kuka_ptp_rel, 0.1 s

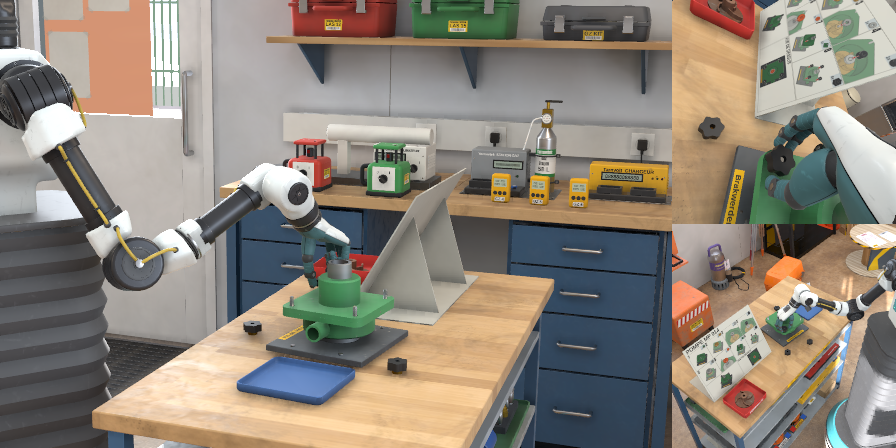R joints 19 16 102 25 -84 -10, 516 -290 108, 0 1 -100, 96 27 1, 36, tips 16 25 125, 26 74 126, 8 77 127, -10 40 66, -22 39 60. Torso joints 461. Base. Camera -399 -1956 615, 48 85 -20, 87 -49 1

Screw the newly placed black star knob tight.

PTP_REL {A1 0.25, A2 -0.12, A3 -0.21, A4 -0.15, A5 -0.04, A6 -0.09}
GRIP(30.3)
SET_index({index_x -0.5, index_y -1.0, index_z 0.6})
SET_middle({middle_x -0.4, middle_y -1.7, middle_z -0.2})
SET_base({forward 0.0, left -0.3, turn_left -0.08})
